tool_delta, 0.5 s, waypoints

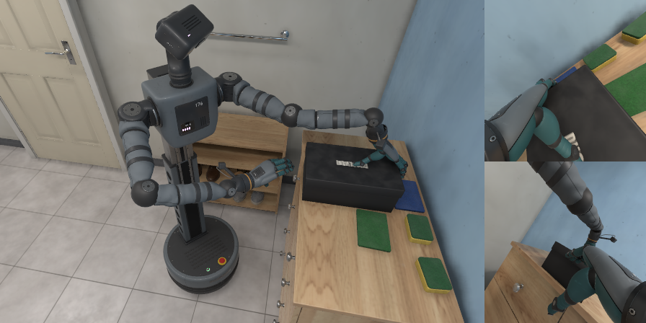R 131 790 779, 60 68 43, 62 -73 28, 96, tips 15 -12 123, 21 106 124, 4 106 125, -13 107 121, -28 103 103. L 480 758 753, -17 98 -2, -97 -17 16, 96, tips 16 37 105, 21 -130 107, 4 -130 108, -12 -131 105, -31 -125 83. Camera 855, 0 69 73, 100 -1 0

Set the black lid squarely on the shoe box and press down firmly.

R468483447t500500500r500500500l500502500 L489525423506499501500t499499501i500500501m500500500r499500500
